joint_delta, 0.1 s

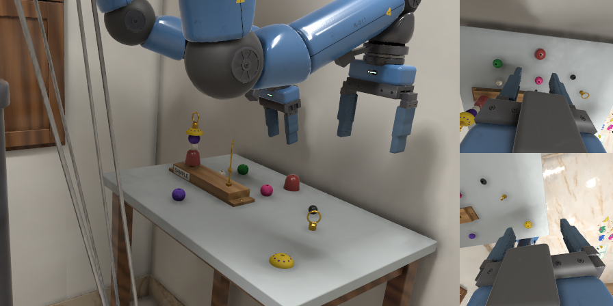R joints 6 5 111 0 -115 -6, 448 -251 235, 0 0 -100, 0 -100 0, 94. L joints -17 19 73 -3 -77 12, 590 77 142, 26 -2 -96, -9 -100 0, 58. Torso joints 830. Base. Camera -229 -681 411, 63 73 -28, 77 -63 9

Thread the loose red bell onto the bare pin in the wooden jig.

L497517382491673489500 B500500500
